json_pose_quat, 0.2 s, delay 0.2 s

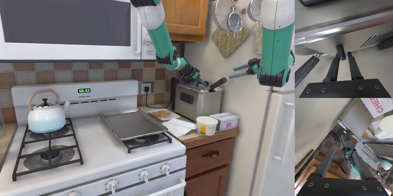R 469 -136 334, 49 79 -37, -82 27 -51, 62. L 610 34 240, 69 -48 -53, 65 75 16, 25. Base. Camera -652 -79 446, 90 36 -25, 38 -93 2
{"right": {"position": [0.469, -0.136, 0.334], "rotation": [0.548, -0.590, 0.581, 0.121], "gripper": 0.062}, "left": {"position": [0.610, 0.034, 0.240], "rotation": [0.472, 0.342, 0.806, -0.099], "gripper": 0.025}, "base": [0.000, 0.000, 0.000]}

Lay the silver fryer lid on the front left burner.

{"left": {"position": [0.609, 0.034, 0.248], "rotation": [0.472, 0.342, 0.807, -0.099], "gripper": 0.000}}
